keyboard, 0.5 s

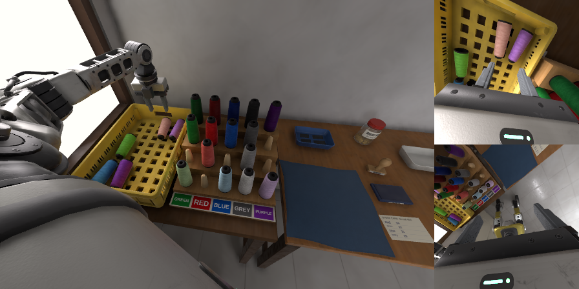R 260 14 175, 0 100 0, 83 0 -56, 110. L -233 403 560, 2 100 6, 100 -2 -4, 50. Base. Head 34 48. Camera 586, 0 74 67, 100 0 0

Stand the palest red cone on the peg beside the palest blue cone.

L> a19 f57 w16 k1
